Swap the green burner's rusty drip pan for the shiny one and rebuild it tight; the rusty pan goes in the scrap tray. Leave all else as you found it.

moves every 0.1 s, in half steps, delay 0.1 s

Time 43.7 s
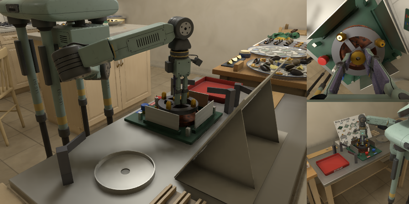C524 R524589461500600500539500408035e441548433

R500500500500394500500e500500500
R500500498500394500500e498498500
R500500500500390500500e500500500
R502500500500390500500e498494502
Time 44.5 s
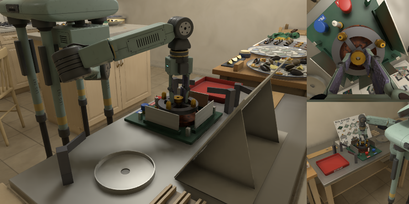C524 R524588461500600500591500541035e441549433

R500500500500394500500e502502500
R500500500500392500500e502502500
R500500502500394500500e502502500
R500500502500398500500
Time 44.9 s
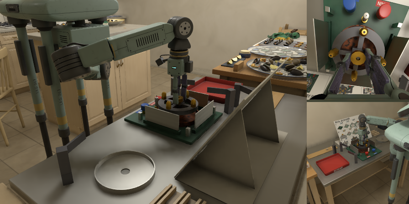C524 R524588461500600500535500594035e440549433

R500500502500434502500
hold
R500500502500496500500
hold
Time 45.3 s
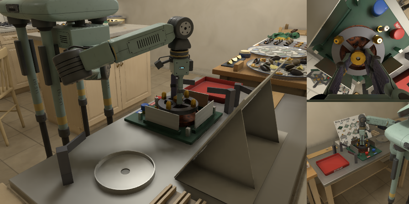C524 R524588461500600500487500599035e442551432

R500500502500500500510
R500500502500500500508
hold
hold
